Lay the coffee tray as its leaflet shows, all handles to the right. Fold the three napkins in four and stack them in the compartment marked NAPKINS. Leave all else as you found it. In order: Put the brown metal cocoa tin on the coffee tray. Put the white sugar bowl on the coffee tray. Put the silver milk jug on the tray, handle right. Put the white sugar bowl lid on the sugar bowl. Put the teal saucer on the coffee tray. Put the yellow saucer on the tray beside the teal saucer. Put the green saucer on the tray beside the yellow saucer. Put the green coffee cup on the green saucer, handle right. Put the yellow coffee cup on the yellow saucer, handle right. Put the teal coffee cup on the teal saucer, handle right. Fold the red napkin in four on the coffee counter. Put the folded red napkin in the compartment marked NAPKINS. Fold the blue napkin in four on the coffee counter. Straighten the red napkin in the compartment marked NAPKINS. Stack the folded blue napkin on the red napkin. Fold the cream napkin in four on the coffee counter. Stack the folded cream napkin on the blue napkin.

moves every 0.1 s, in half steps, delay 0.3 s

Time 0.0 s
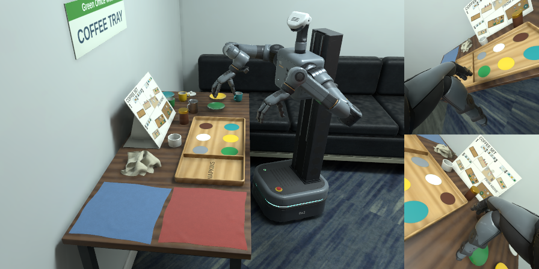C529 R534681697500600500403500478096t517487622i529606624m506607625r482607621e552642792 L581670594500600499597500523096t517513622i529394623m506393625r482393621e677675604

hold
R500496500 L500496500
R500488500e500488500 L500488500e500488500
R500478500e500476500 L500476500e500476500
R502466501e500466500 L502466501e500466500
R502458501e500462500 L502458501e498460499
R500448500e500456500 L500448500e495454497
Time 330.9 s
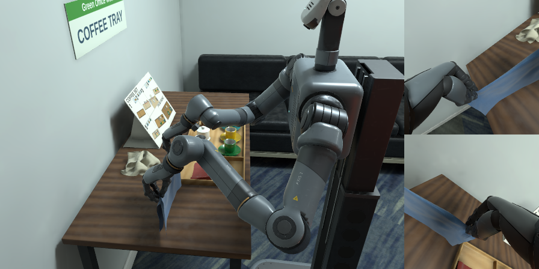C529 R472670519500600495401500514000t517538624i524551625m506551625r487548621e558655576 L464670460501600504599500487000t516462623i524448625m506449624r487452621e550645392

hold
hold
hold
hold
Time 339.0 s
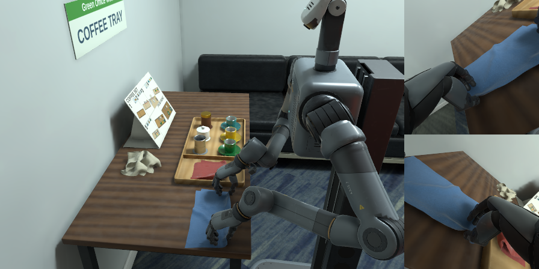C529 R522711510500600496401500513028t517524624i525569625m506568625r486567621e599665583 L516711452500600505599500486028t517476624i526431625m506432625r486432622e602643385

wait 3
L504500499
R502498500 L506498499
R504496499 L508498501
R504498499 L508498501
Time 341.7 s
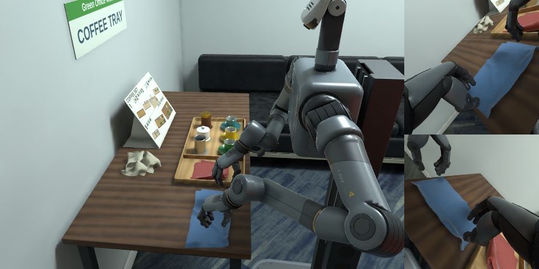C529 R524695506500600496403499477030t517523624i526570625m506570624r485570621e593660591 L510695453502600504588500452030t517476623i526430625m506430625r485430621e587626372

hold
hold
R499502496500494500500t500499500i500501500m500501500r500502500 L499500504500506500500t500503500i500498500m500498500r500498500
R498502490500488500500t500493500i501507500m500507500r499507500 L496502511500512500500t500508500i501493500m500492500r499492500
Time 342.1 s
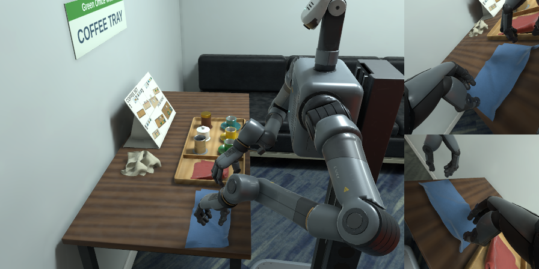C529 R523694505500600496405499470030t517523624i526570625m506570624r485570621e590658592 L509694454502600503584500446030t517476623i526430625m506430625r485430621e582622371

R499504484500482498500t500492500i501508500m500508500r499508500 L491504516500518500500t500508500i501493500
R499506480500476498500 L491504518502524500500
R498506478498472500500 L491504520502528500500
R498504476498472500500 L490506522500530500500
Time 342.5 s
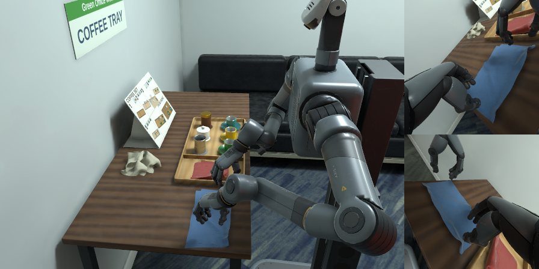C529 R523694504501600496407499464038t516520624i526574625m506574625r485574621e589658593 L508694455502600503581500441039t517481623i526425625m506425625r485425621e580621371

R498504476500472500500 L490506524500530500500
R498504476500470500500 L490504522500530500500
R498506476500470500500e462484504 L490504522500528500500
R498506476500472500500e460482503 L490504524500528500500
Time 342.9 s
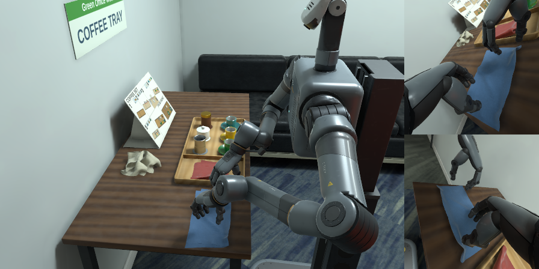C529 R523695498502600496416500446046t516515624i526578625m506578625r485578621e584656594 L506696460503600503566500425046t517484623i526422625m506422625r485422621e570619371

R498506476500472500500e464484500 L490504524502530500500
R500504476498470498500e463486498 L490504522502530500500
R498504476498470498500 L492504524500530500500
R498506478500472500500 L492506524500530498500
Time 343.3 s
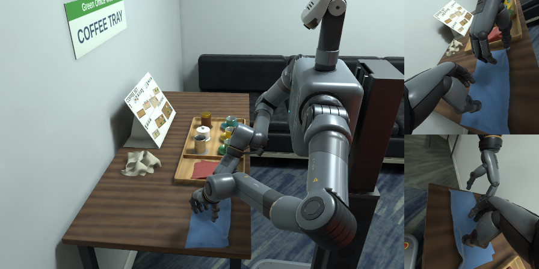C529 R522697493503600497430500428046t516515624i526578625m506578625r485578621e576653594 L504697465503600502548500412046t517484623i526422625m506422625r485422621e561618373

R498504476500472500500 L490506522500530498500
R498506476500470500500 L490504522500528500500
R498506478500470500500 L491504520500528500500
R499506482500472500500 L493506517500530500500e465504520
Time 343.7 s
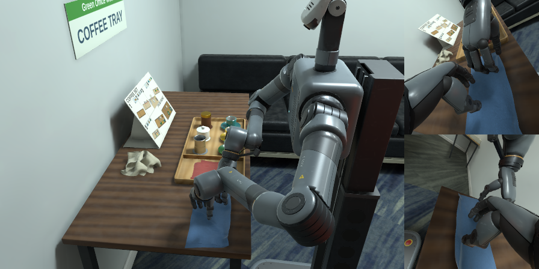C529 R522698488504600498448500415046t516515624i526578625m506578625r485578621e568650593 L501698470505600501526500404046t517484623i526422625m506422625r485422621e552619376

R501506484498472500500 L493506517502530500500
R499508484498472500500 L493508517502528500500
R499512480500474498500 L493514519500524500500
R499520480500480498500 L492520522500520500500
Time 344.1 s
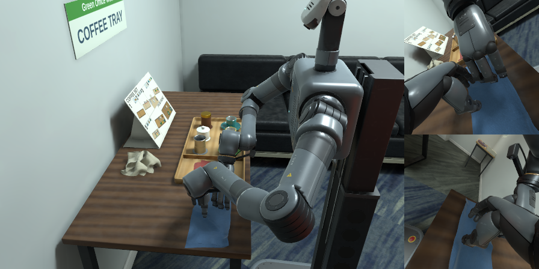C529 R522699483504600499468500405046t516515624i526578625m506578625r485578621e559646591 L499699474505600500504500400046t517484623i526422625m506422625r485422621e544621381

R499532484500490500500 L493532519
R500540490 L498540513
R501536496 L499536508
R502526500 L501526504
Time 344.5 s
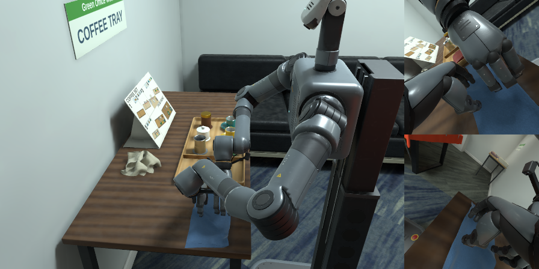C529 R521703479505600499485500401046t516515624i526578625m506578625r485578621e552643587 L498703479505600500487501401046t517484623i526422625m506422625r485422621e538625386

R502514500 L500514502
R500504500
hold
hold
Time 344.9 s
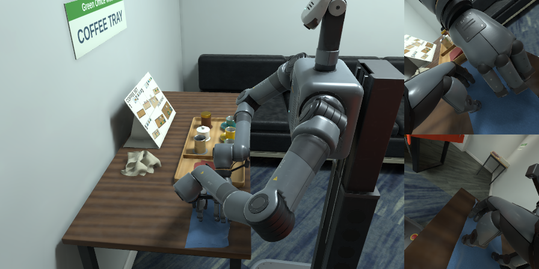C529 R522710478505600499486500401046t516515624i526578625m506578625r485578621e553646584 L498710480505600500487500401046t517484623i526422625m506422625r485422621e537630390

R502494512 L501498496
R502490526 L499496492
R504484538 L498496490500502500500
R506482546 L498496488
R505486550500498500500 L498496486
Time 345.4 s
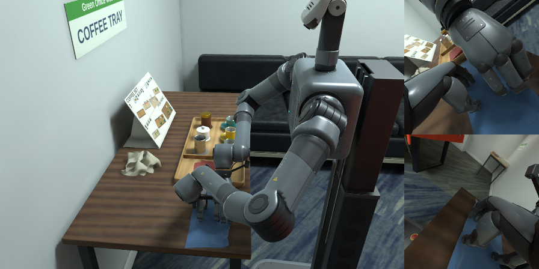C529 R522710479505600499485500401046t516515624i526578625m506578625r485578621e553645585 L498711480505600500487501401046t517484623i526422625m506422625r485422621e537630389

R503490552 L497496484
R499492551 L497496482498500502500
R492496550 L499496480
R478498546498502502500 L499498480
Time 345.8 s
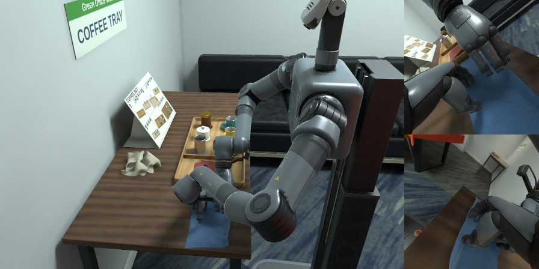C529 R523707489504600499486499401046t516515624i526578625m506578625r485578621e556641594 L497710478505600500486501401046t517484623i526422625m506422625r485422621e538629388

R466498540494506503500 L499500480
R457500532490510504500 L497502480
R453502524489510506500 L496502478
R450502519489510506500 L499504480
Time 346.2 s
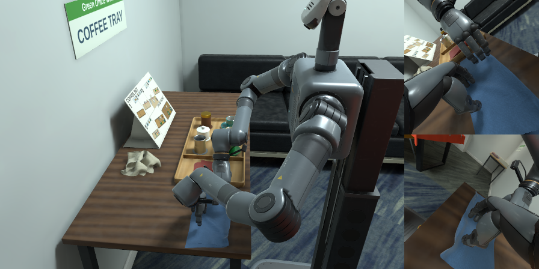C529 R520705500504600498486498401046t516515624i526578625m506578625r485578621e559635601 L497709473504600499486500401046t517484623i526422625m506422625r485422621e539627386

R450502517489512506500 L501504482
R450502517489512506500 L499504482
R450502519489510504500 L499504484
R450504517490508504500 L500504488
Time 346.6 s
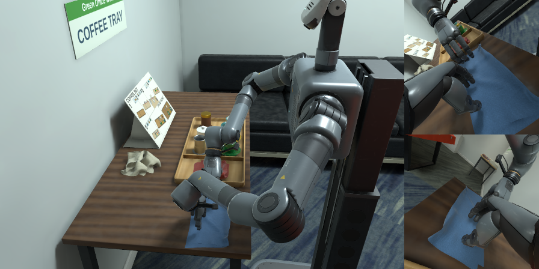C529 R510705505499599490479490403046t516515624i526578625m506578625r485578621e561633604 L496709469504600499486500401046t517484623i526422625m506422625r485422621e541625384

R453508512492506503500e483494493 L498504490
R463508506 L498502490
R474508504 L501500492
R488506500 L501500496
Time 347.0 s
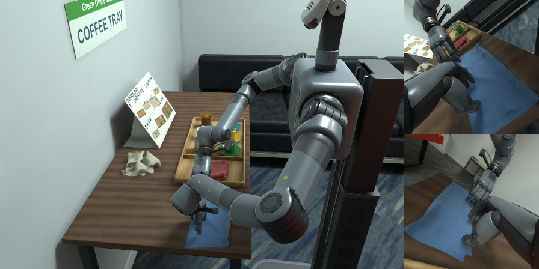C529 R499706509495598482472481406046t516515624i526578625m506578625r485578621e560633604 L496710465504600499486500401046t517484623i526422625m506422625r485422621e542624383

hold
R500500502
hold
hold
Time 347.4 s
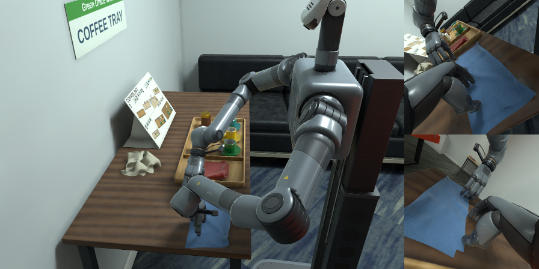C529 R493708509494598480471479407046t516515624i526578625m506578625r485578621e557632602 L496711464504600499486500401046t517484623i526422625m506422625r485422621e542624383

R498504502 L500504500
R496510503 L500508500
R496512503500502500500 L500510500502500498500
R498510502 L500508500
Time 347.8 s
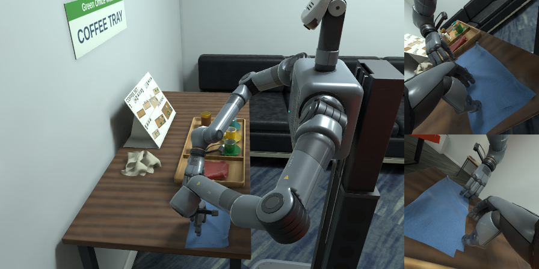C529 R493708510494598480471479407046t516515624i526578625m506578625r485578621e557632602 L496711464504600499486500401046t517484623i526422625m506422625r485422621e542624383

R500506502
hold
L500500502
hold
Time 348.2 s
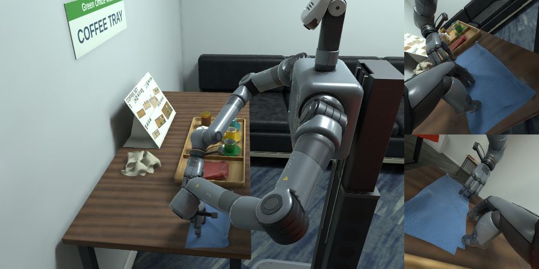C529 R492710510494598480470479407046t516515624i526578625m506578625r485578621e557633601 L496713464505600500486500401046t517484623i526422625m506422625r485422621e542625383

hold
R500502500
hold
R500502500
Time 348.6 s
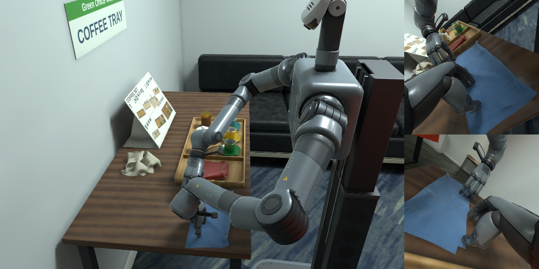C529 R492710510494598480470479407046t516515624i526578625m506578625r485578621e557633601 L496713464505600500486500401046t517484623i526422625m506422625r485422621e542626383

R500502500
R500502500
R500502500
R500502500
